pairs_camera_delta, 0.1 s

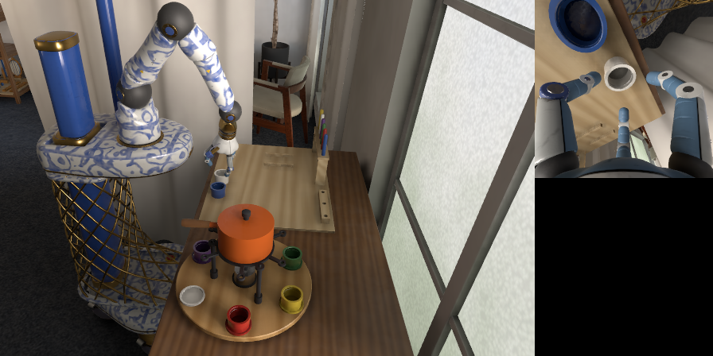R -166 -48 1456, -18 67 72, -42 -72 56, 72, tips 0 -44 146, 38 22 147, -38 22 147. Base. Camera 840, 5 -84 -54

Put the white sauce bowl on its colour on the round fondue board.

position x=-1 y=+8 z=+4 grip=+1 thumb thumb_x=+0 thumb_y=+0 thumb_z=+0 index index_x=+0 index_y=+0 index_z=+0 middle middle_x=+0 middle_y=+0 middle_z=+0 | base forward=+0 left=+0 turn_left=+0.0
